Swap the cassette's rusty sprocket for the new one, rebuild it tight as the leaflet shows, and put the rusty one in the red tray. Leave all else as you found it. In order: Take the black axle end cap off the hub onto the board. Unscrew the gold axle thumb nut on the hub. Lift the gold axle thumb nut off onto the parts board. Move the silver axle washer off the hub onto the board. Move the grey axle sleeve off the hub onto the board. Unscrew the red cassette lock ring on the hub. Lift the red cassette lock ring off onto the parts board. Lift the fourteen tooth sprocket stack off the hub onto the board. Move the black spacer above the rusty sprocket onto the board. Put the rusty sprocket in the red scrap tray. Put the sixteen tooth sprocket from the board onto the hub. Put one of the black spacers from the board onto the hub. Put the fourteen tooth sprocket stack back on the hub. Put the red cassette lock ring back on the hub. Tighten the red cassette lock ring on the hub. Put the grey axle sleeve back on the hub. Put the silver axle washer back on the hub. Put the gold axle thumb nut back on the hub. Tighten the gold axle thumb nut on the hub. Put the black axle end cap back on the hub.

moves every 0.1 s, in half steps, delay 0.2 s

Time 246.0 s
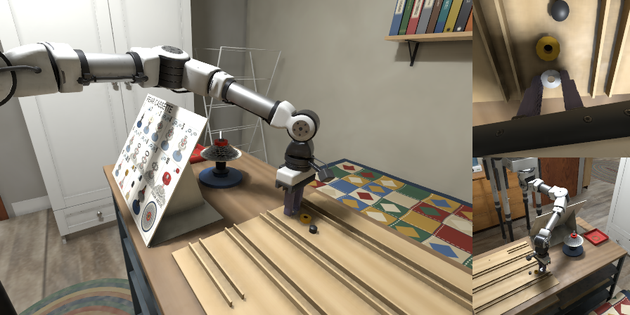C522 R540583385501600499428499430026e458498414

R474406528
R457416544
R443430557
R436442563
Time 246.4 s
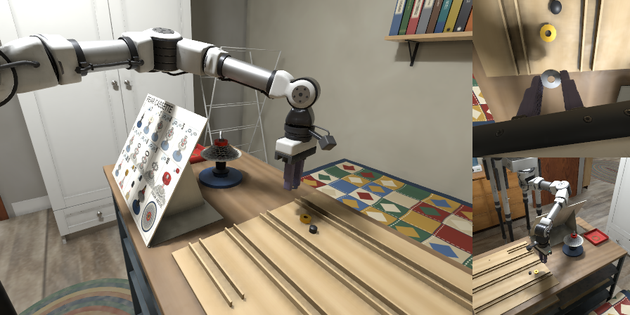C522 R537564388501600499428500430026e453487417

R431454567
R430460571
R429464573
R427464572e418486526
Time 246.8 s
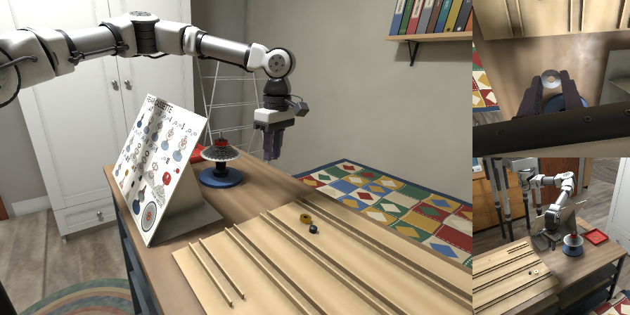C522 R524551401501600499428500430026e437479425

R427464572e418484519
R429464573e421482514
R427466572e422484510
R428472570
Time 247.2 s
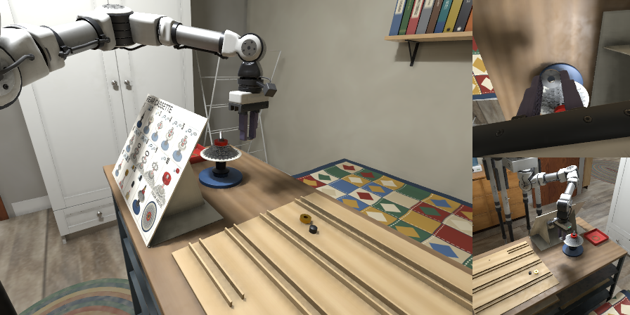C522 R508543417501600499428500430026e419474431

R438488562
R450506550
R471524529
R490532508
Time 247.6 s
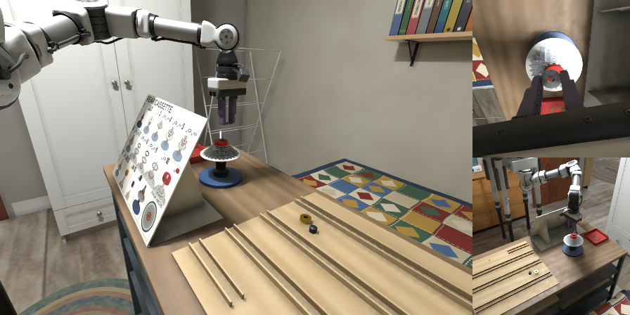C522 R493537432501600499428500430026e403472432

R500522500
hold
hold
hold
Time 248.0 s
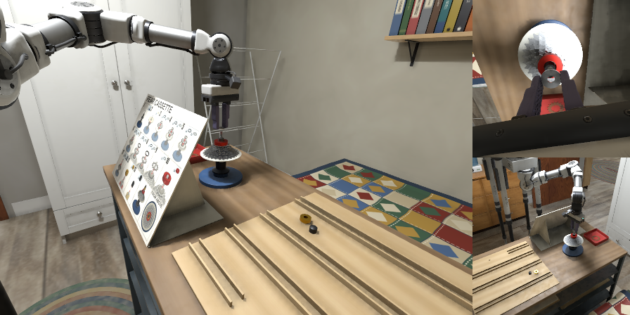C522 R489543435500600499428499430026e399474433

R500502500
R500506500
R500510500
R500510500
R500510500
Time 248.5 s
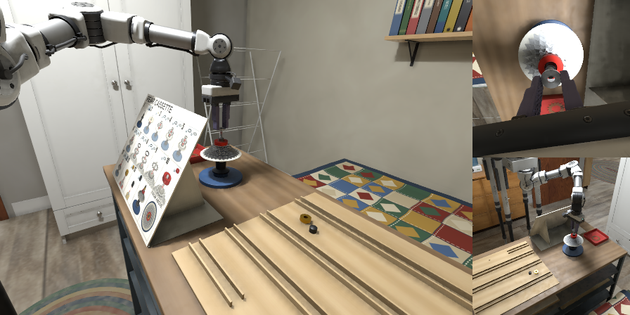C522 R489543435501600499428500430026e400474433

R500510500
R500510500
R500510500
R500510500
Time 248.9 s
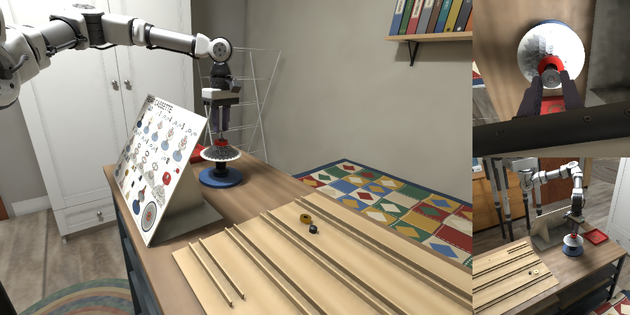C522 R489545436501600499428500430026e400475434

R500510500
R500510500
R500510500
R500508500
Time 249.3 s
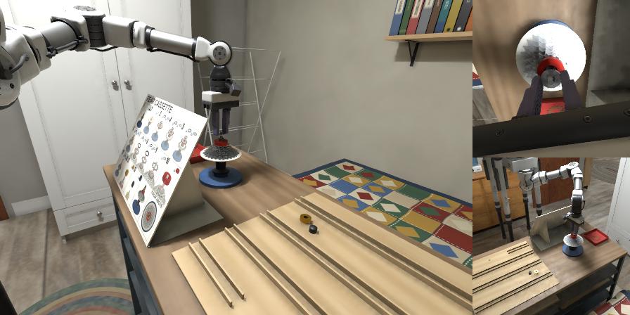C522 R489548436500600499428499430026e400476434

R500508500
R498510499
R499510497
R500508500
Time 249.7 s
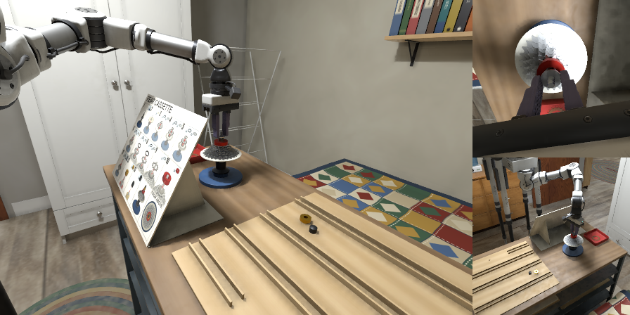C522 R489549436501600499428500430026e400477434

R500504500
R500500500
hold
hold
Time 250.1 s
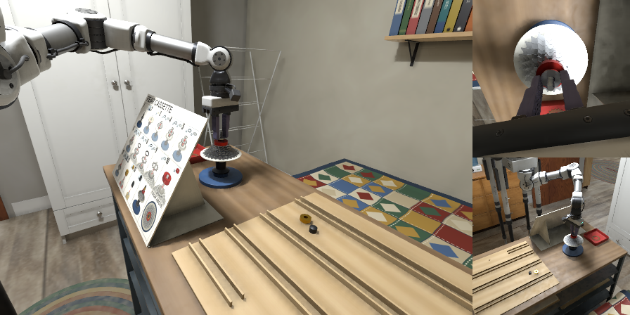C522 R489551435501600499428500430026e400477434

hold
hold
hold
R500500500500500500515
R500500500500502500511
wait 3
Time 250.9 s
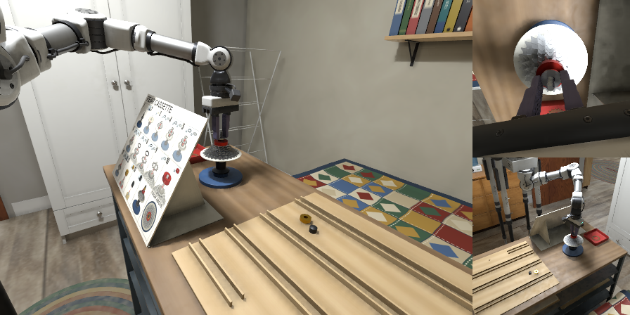C522 R489551435501600499428500431026e400477434

hold
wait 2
R500474500
R503450499
R517438483
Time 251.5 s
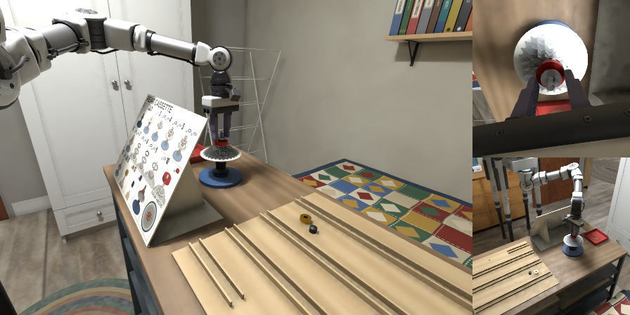C522 R489551435501600499428500431037e400477434

R535444463500498500504
R555470444
R570500431
R575520424
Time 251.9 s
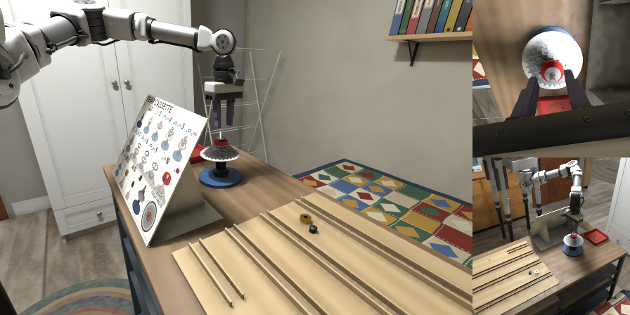C522 R493539431501600499428500430037e403472432

R573526424500502500504
R572528425500500500497
R572528425
R571528427
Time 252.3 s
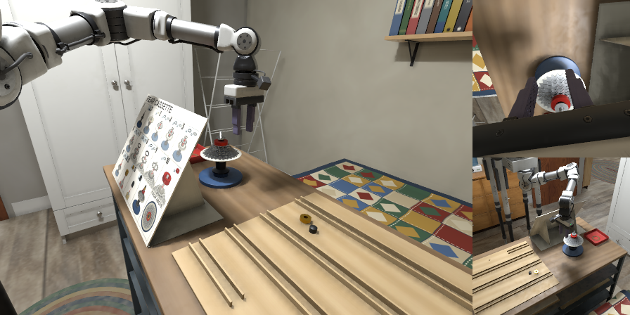C522 R508541416500600499428499431041e420472430

R572526425
R570528425
R570530425e580530460
R569536428e577534457
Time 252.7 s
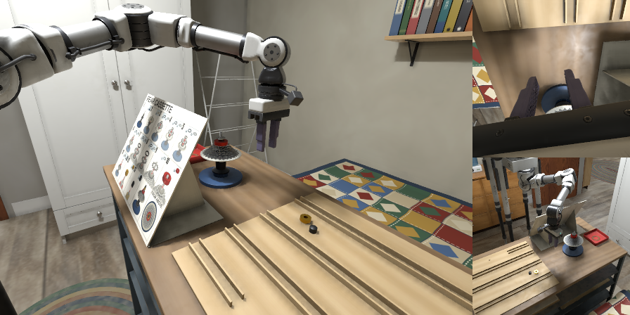C522 R524547400500600499428499430038e438476424

R564546433e575534453
R558560441e568540454
R547574451501502498500e553550463
R530578468
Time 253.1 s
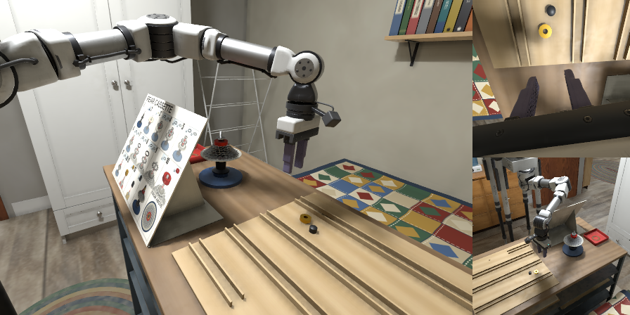C522 R539555384500600498428499430038e455483414

R514574484
R504558495
R501540498
R500520500
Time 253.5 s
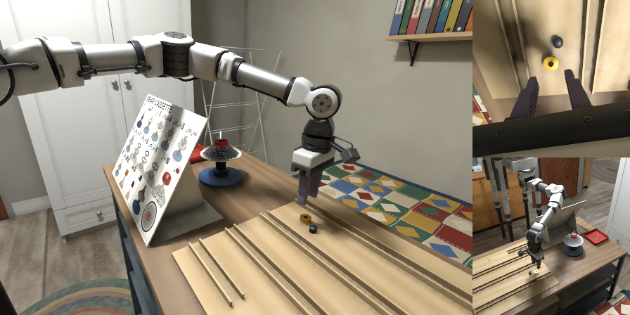C522 R546571377500600499428499431038e464493408

R500508500
hold
hold
R500516500500498500500
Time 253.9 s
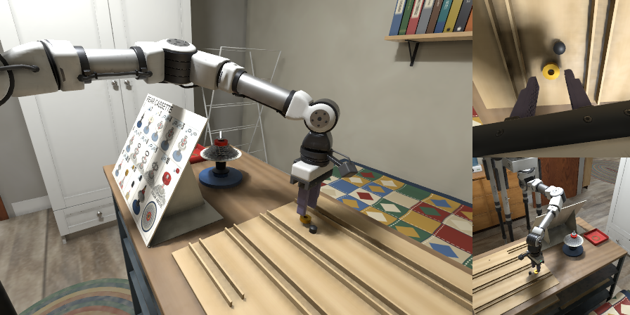C522 R546577376501600499428500431038e464496407

R501532498
R501534498
R501526498
R500514500
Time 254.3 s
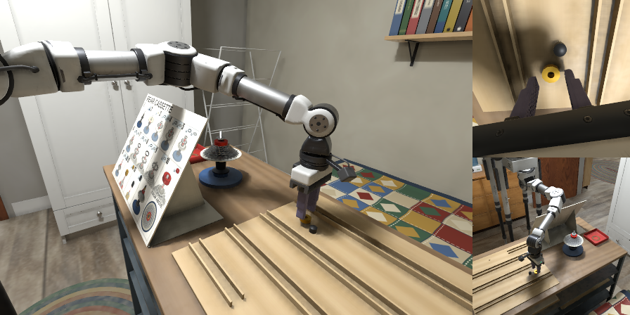C522 R546580376500600499429499430038e465497407

hold
R500500500
R500500500500500500461
hold
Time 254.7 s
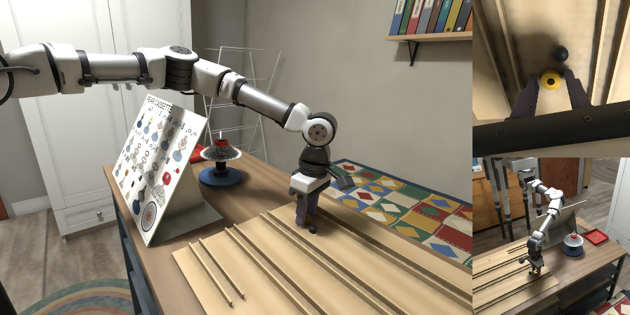C522 R546584376501600499429500430038e465499407

hold
hold
hold
hold
hold
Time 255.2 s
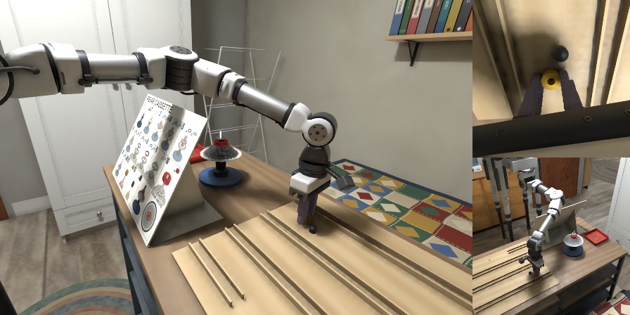C522 R546584376501600499429500430025e465499407

hold
R500474500
R500446500
R496418505502494501500
R490406511500490500500
R477404525500488500500
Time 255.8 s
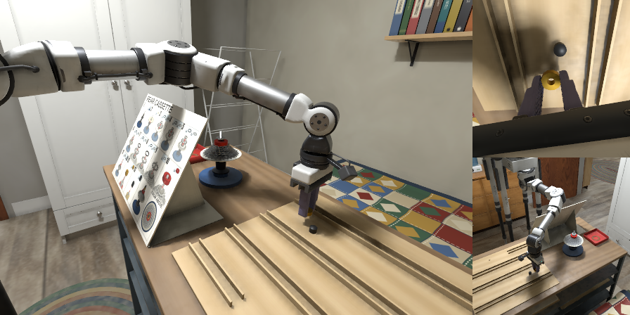C522 R546576376501600499429500430025e464496407

R462412540499486502500
R449426553499486502500
R439442564499486502500
R431456572499486502500
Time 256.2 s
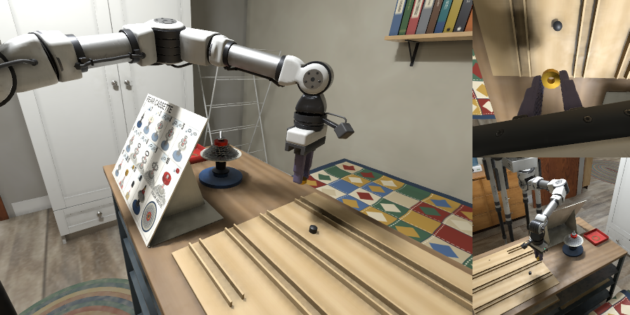C522 R540556383501600499436500423025e458484412

R428466575499486502500
R428470575500486500500
R430470575500486500500
R428472575499486502500
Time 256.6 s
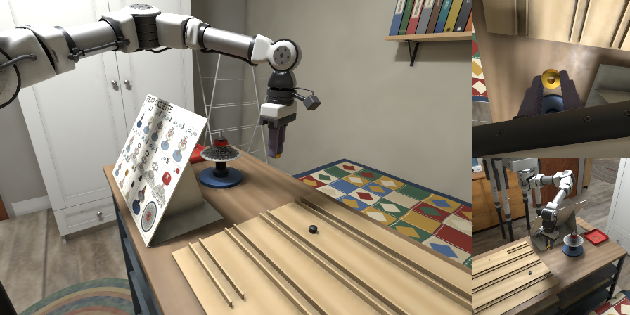C522 R525547398501600499444499417025e442476422

R428472575499488502500
R427472576499488502500e420486520
R428470575500486500500e420488516
R428474575500486500500
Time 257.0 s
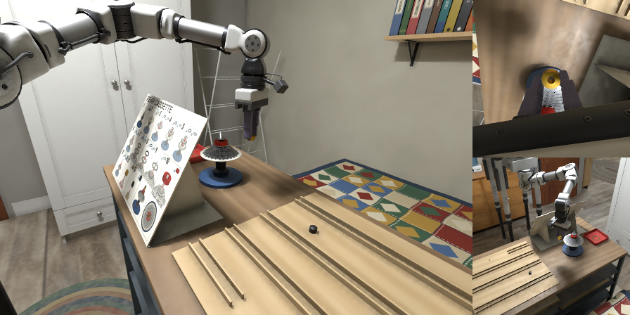C522 R510541414500600499453499412025e423470428

R429480573502486501500
R437496564501488503500
R450512552499492502500
R472526531500496500500
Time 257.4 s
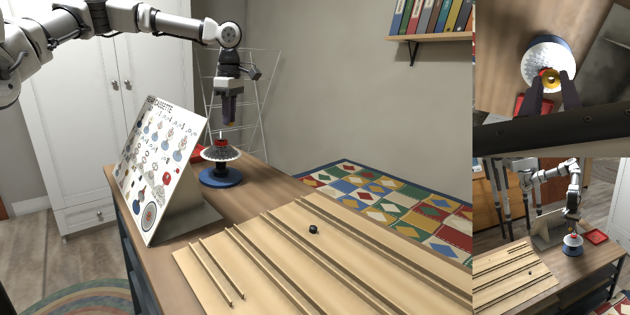C522 R494536430501600499462500407025e406468431

R491530509
R500520500
hold
R500502500
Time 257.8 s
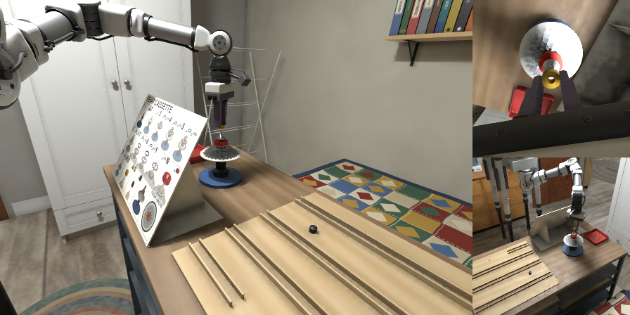C522 R489541435500600499465499406025e400469432

hold
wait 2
R503502499
hold
hold
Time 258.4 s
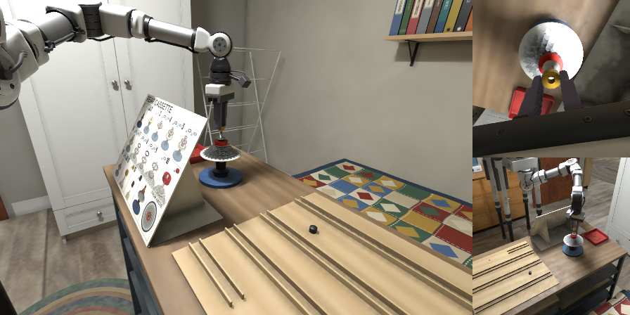C522 R489542435500600499465499406025e400470432

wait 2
R500504500
R500508500
R500510500
R500510500
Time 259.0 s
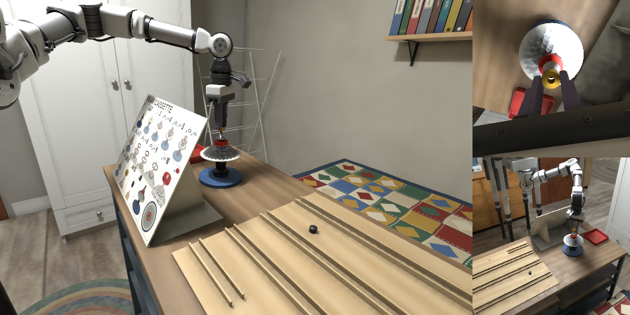C522 R489542435500600499465499406025e400470432

R500510500
R500510500
R501510498
R501510498
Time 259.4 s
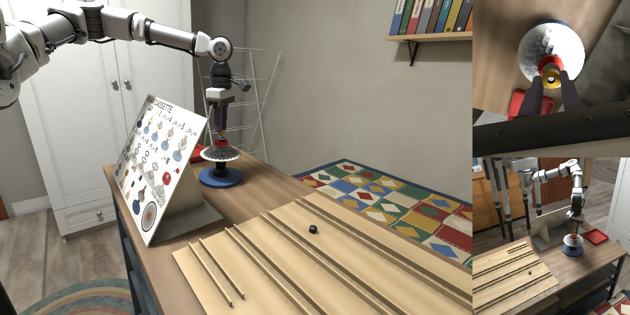C522 R489545435500600499465499406025e401471432

R500510500
R498510499
hold
R500500500
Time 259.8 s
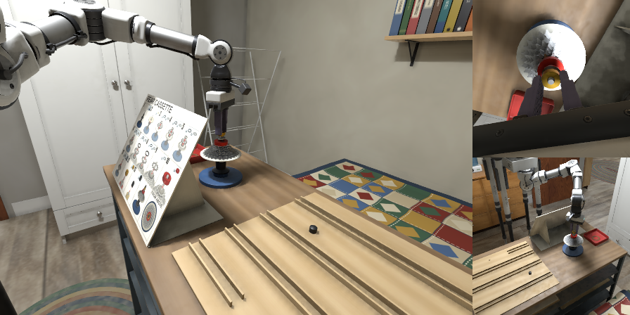C522 R489547435500600499465499406025e401472433

hold
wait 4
R500500500500522500500
R500500500500548500500
R500500500498576499500
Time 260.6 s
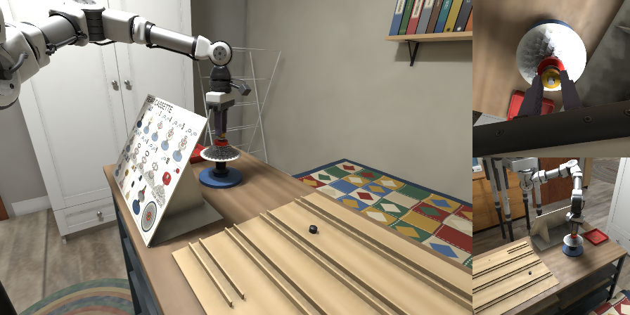C522 R489547435500600499463500407025e401472433

R500500500498596499500
R501500498500606500500
R501500498500608500500
R499500497500608500500
